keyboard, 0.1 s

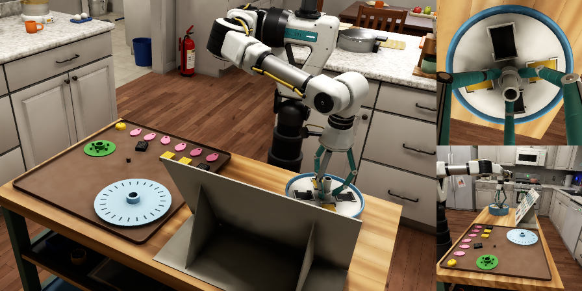R 319 643 894, 1 100 2, 62 -2 78, 29, tips 0 -20 198, 18 11 199, -18 11 199. Base. Camera 728, 3 50 87, 100 -5 0

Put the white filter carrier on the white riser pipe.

> a1 f2 x14
